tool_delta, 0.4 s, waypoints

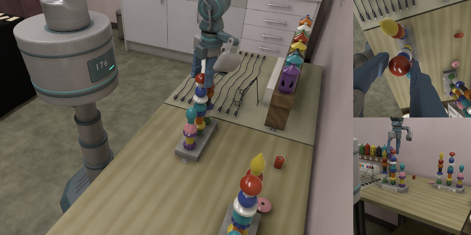R 103 457 753, 0 100 0, 55 0 -84, 54. Base. Camera 731, 0 62 78, 100 0 0

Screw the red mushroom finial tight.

R520490500500500399500 B500500500
